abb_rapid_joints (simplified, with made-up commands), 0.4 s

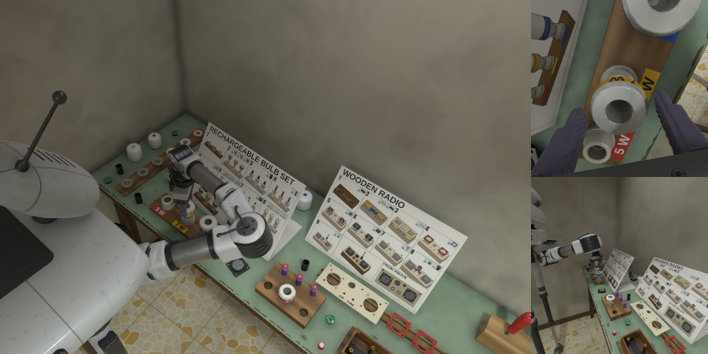R joints 51 107 -86 131 -74 81 138, 580 103 106, 0 0 -100, -85 -52 0, 64. Torso joints 632. Base. Camera 35 -566 1199, 56 37 -74, 62 -78 7
MoveAbsJ [50.8,107.3,-86.0,131.1,-74.0,81.5,138.3], v10, fine, tool0;
g_MoveTo 64.5;
Set_torso [632.0];
Set_base [0.0,0.0,0.0];

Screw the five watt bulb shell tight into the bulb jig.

MoveAbsJ [61.4,105.4,-77.3,131.5,-69.6,89.1,116.2], v200, fine, tool0;
g_MoveTo 68.5;
